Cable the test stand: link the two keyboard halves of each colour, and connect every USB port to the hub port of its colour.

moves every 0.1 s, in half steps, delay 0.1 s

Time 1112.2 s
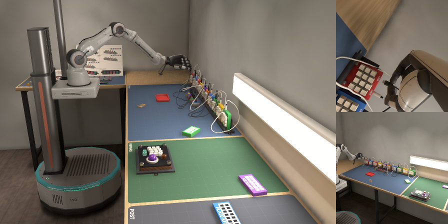C521 R547632847586520454547504588000t524552655i526579657m509564589r486562579l469559572e406551801

hold
R500496496502494500500
R502496496504480498500
R503496494504470498500t502517491i503484490
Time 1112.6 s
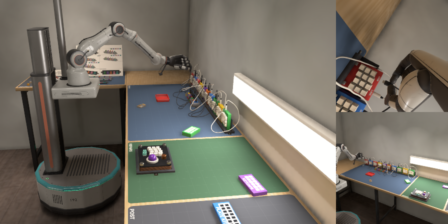C521 R547632848588520457543503590000t524552655i526579657m509564589r486562579l469559572e406550801

R503498492504468498500t503520489i504481488
R505496493504468498500t504523487i505479486
R505500493504466500500t504525485i505477484
R505498493504466500500t505528483i506475482
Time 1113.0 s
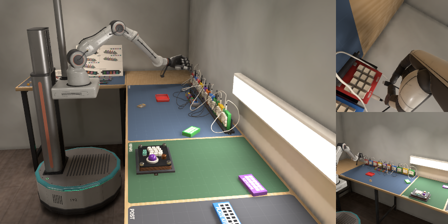C521 R548632848596519479521501598000t524553655i526577656m509564588r486562579l469559572e408547794

R505498493506466497500t505531480i506474482
R505498493506466497500
R505500493504466500500
R507500495504474500500
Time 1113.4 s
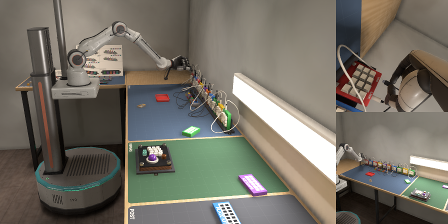C521 R550632848598518503497497600000t524553655i526576656m509564588r486562579l469559572e413549786

R512502497
R510502499500496500500t505530481i505476484
R504498500t505527483i505478486
Rt504523486i504482489m500501498r499501498l500501499
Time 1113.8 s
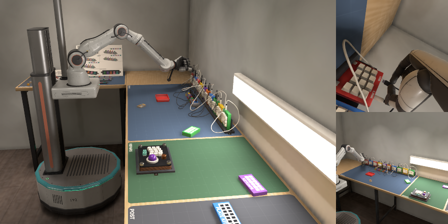C521 R552633848598518512489497599000t524553656i527576656m509564588r486562579l469559572e416552783

Rt503519488i503486492m500501497r499501497l500501498
Rt503516490i502489494m500500499r500501498l500501499
R498498500500506500500r500500501
R498498502498520500500
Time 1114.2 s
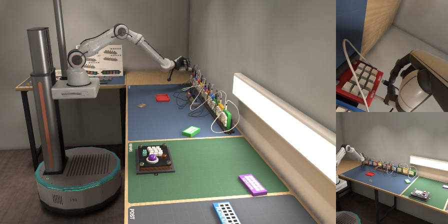C521 R552633848598518511489497599000t524553655i528576656m509565586r486562577l468560570e416552783

R498496502498530500500t504518490i502488494m500500502l501499501
R498496502498534500500l501499501
R498498502496534502500t504521488i503485492r500499500
R496500502496534502500t505524485i503482489
